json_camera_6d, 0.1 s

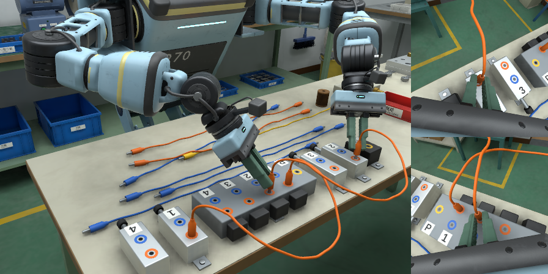R 117 80 716, 60 78 16, -34 43 -83, 12. L 343 18 839, -9 97 -21, -99 -7 10, 12. Base. Camera 1274, 1 -88 -47
{"right": {"position": [0.117, 0.080, 0.716], "rotation": [0.721, -0.449, -0.528, -0.342, 0.432, -0.835], "gripper": 0.012}, "left": {"position": [0.343, 0.018, 0.839], "rotation": [-0.088, -0.217, -0.972, -0.992, -0.066, 0.104], "gripper": 0.012}, "base": [0.000, 0.000, 0.000]}

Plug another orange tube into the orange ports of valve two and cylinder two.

{"right": {"position": [0.116, 0.087, 0.719], "rotation": [0.719, -0.451, -0.528, -0.342, 0.432, -0.835], "gripper": 0.000}, "left": {"position": [0.343, 0.024, 0.844], "rotation": [-0.085, -0.216, -0.973, -0.992, -0.069, 0.102], "gripper": 0.000}, "base": [0.000, 0.000, 0.000]}
